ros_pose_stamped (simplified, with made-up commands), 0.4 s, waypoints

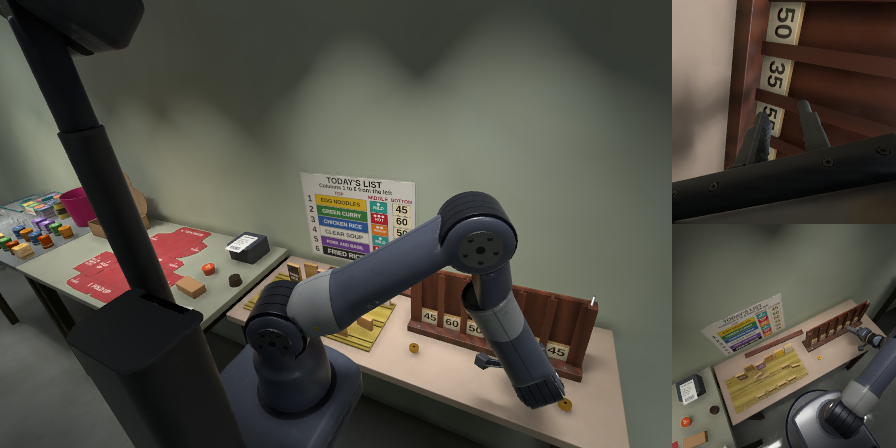R 411 -382 86, 87 17 -46, 35 46 82, 32. Base. Camera -293 -367 764, 75 48 -46, 49 -87 -11
pose: {position: {x: 0.4107, y: -0.3819, z: 0.0857}, orientation: {x: 0.405, y: 0.753, z: 0.330, w: 0.401}}
gripper: {position: 0.0316}
base: {forward: 0.0000, left: 0.0000, turn_left: 0.000}

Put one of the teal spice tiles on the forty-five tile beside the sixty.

pose: {position: {x: 0.3914, y: -0.2820, z: 0.1080}, orientation: {x: 0.213, y: 0.886, z: 0.209, w: 0.355}}
